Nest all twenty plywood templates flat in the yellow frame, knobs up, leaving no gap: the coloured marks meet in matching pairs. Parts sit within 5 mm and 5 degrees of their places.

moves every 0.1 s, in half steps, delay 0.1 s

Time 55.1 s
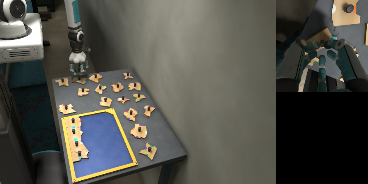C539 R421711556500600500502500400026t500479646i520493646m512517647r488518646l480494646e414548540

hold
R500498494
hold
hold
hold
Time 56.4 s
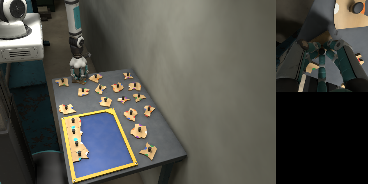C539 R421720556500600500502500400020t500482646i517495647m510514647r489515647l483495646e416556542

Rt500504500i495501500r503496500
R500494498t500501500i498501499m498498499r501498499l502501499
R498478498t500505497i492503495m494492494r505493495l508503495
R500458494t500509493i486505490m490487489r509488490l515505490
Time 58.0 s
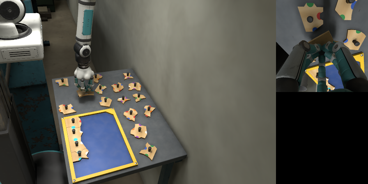C539 R442707507500600500561500421010t500487645i512496645m507510646r492511645l487496645e448543510

R533500370498454498500
R531500370498456498500
R527498370498456500500
R525498369498454500500
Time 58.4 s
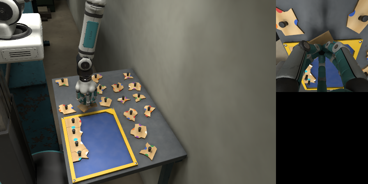C539 R449707479500600501584500446010t500487645i512496645m507510646r492511645l487496645e461543480

R524498367498454498500
R522498367498454500500
R520500367498454500500
R518500369498456500500
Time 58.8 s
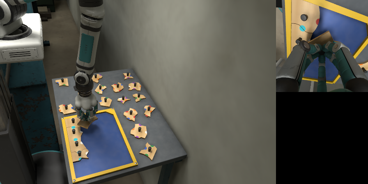C539 R454707450500600501598500478010t500487645i512496645m507510646r492511645l487496645e461542448

R514498369498456500500
R512498368498454500500
R509500374498456500500
R506500396498464500500
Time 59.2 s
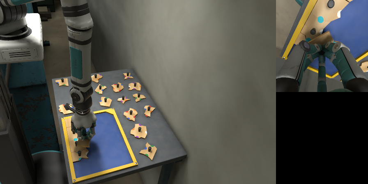C539 R457707421500600500599500512010t500487645i512496645m507510646r492511645l487496645e452543424

R504500414500472500500
R506500422500476500500
R505504434500478498500
R499508452500482498500t500511493i484504490m490485489r510486489l518505488
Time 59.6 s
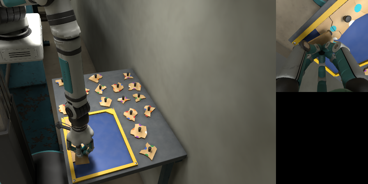C539 R458707401500600500594500535010t500487645i512496645m507510646r492511645l487496645e445545412

R498506476498490500500t500510495i486503492m491487491r509488491l516505490
Rt500508495i489503493m492489492r508489492l513504492
R500498502
Ri488503493
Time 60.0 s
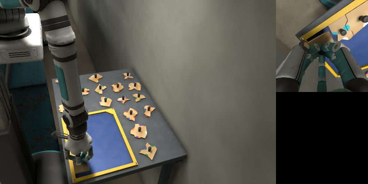C539 R458709394500600500590500543010t500486645i512496645m507510646r492511645l487495645e443547408

Rm492489492r508490493
hold
R498498504
hold
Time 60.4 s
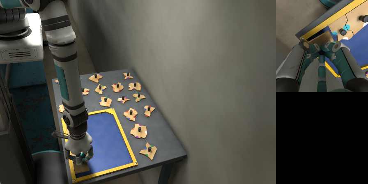C539 R458709394500600500591500542010t500486645i512496645m507510646r492511645l487495645e443547408

hold
R498500502
R498516502500496500500
R500532502500492500500
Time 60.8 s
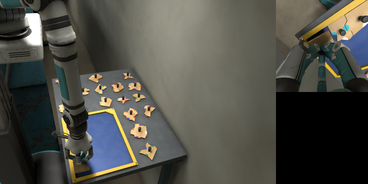C539 R458709394500600500590500543010t500486645i512496645m507510646r492511645l487495645e443547409

R500534502
R500530502
R496524502
R496516502
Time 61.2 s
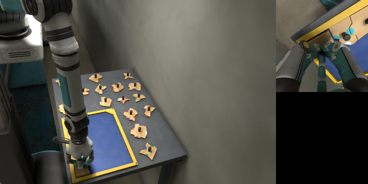C539 R459717395500600500589500546010t500486645i512496645m507510646r492511645l487495645e445553407

R498510500
R498506500
R498502502
R498500502
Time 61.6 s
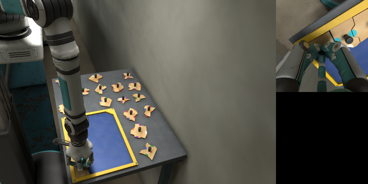C539 R458719394500600500589500546010t500486645i512496645m507510646r492511645l487495645e445556406

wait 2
Rt500507496i491502495m494492494r506492494l510504494
R498500500t500502499i497501498m498497498r502497498l504501498
Rt500499500i501500500m500501500r500501500l499500500
hold
Rt500499500m500501500r499500500l499500500
R498496502t500499500i501500500r499501500
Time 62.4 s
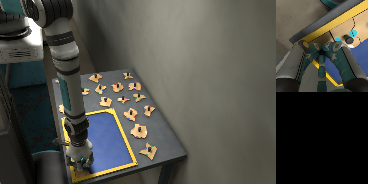C539 R458720394500600500589500546013t500485645i514495646m508511646r491512646l485495646e445557406

R498478502t500497500i503499500m502502500r498502500l497499500
R500460504t500497500i504498500m502503500r498503500l496498500
R502456522m502503500l497499500
R507464545t500498500i503499500m503504500r498503500l497499500
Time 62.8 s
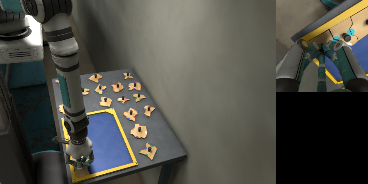C539 R458715395500600500589500546018t500482645i516494646m510513646r490514646l483494646e445553407

R515476575t500498501i503500501
R523486602t500498501r499502501l498500501
R525494620500502500500i502500501
R525498624
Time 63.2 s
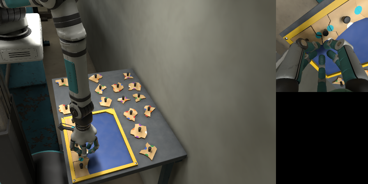C539 R462710410500600500589500546025t500480646i519494646m512517646r488516646l480493646e450546418

R525498626500502500500t500499500
R525498626
R527498624500502500500
R527498624
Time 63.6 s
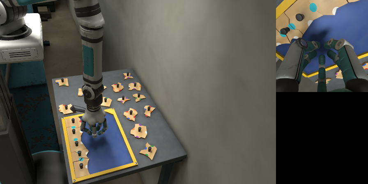C539 R467710437500600499590500544026t500479646i520494647m512517646r488517647l479493647e460546439

R529498624502502500500
R531496625
R531496625502502500500
R533496625
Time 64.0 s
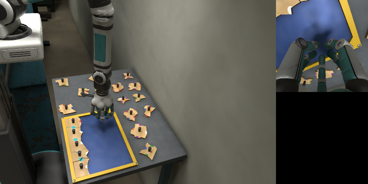C539 R473710464500600500590500543026t500479646i520494647m512517646r488517647l479493647e464546464

R533496625500502500500
R535496625
R531498625500504500500
R527498624
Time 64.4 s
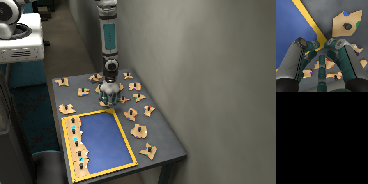C539 R480710492500600500591500542026t500479646i520494647m512517646r488517647l479493647e461547486

R525498624
R525498624502502498500
R527498622
R527498622502502500500
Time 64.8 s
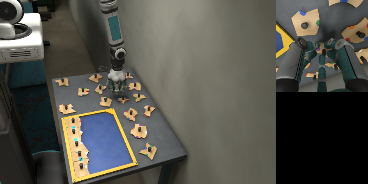C539 R486710519500600499592500540026t500479646i520494647m512517646r488517647l479493647e456551503

R527498622
R525498622502502500500
R525498622
R525498620500502500500
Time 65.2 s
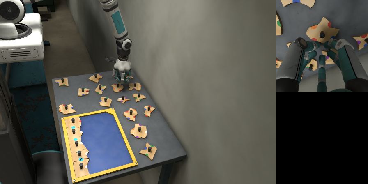C539 R492710547500600500592500539026t500479646i520494647m512517646r488517647l479493647e451559516

R526500616
R524500606502502498500
R518502582
R510502553
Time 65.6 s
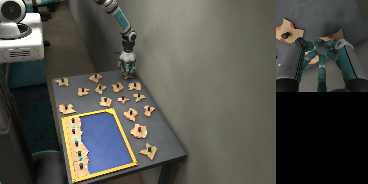C539 R497710573500600499593501537026t500479646i520494647m512517646r488517647l479493647e446573525

R504500524
hold
hold
hold
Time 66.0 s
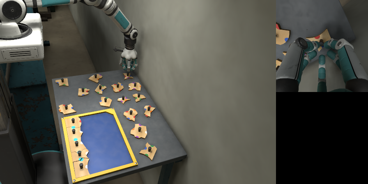C539 R499711580500600500593500537026t500479646i520494647m512517646r488517647l479493647e445579527

hold
hold
R500498496
R500498494
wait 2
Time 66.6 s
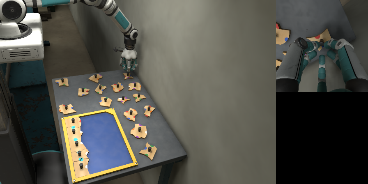C539 R499711580500600500593500537026t500479646i520494647m512517646r488517647l479493647e445579526

hold
R498512498
R498528498
R498536498
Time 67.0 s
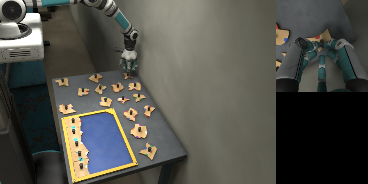C539 R499713580500600500593500537026t500479646i520494647m512517646r488517647l479493647e445580526

R500532498t500501500i498500500m500499500r501498500l502501500
R498524498t500504500i495501500m497497500r503496500l505502500
R498512496t500508501i495502500r503496500
R498502498t500504501i495502500m497497501r503495500l506502500
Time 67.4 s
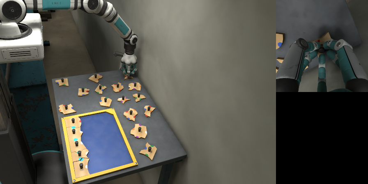C539 R499720580500600500593500537022t500481646i517494647m511516646r489515647l482494647e445588526

Rt500505500i495502500m498496500r503495500l506502500
R498498498m497496500
R498494496t500504498i495502497m498496497r503496497l505501497
R498476496t500509495i488504492m494491493r508490492l512503492
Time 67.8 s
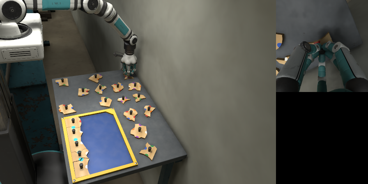C539 R499720580500600500593500537013t500486647i514496648m509512647r491512648l486496648e445589526

R496458494t500510494i487504491m493490492r508489491l513504491
R491442479t500507496i490503494m495494496r506492494l509503494
R481442457t500508496i489503494m495493496r506491494l510503494
R469458428500496500500t500508495i488504493m494492494r507490493l511503493
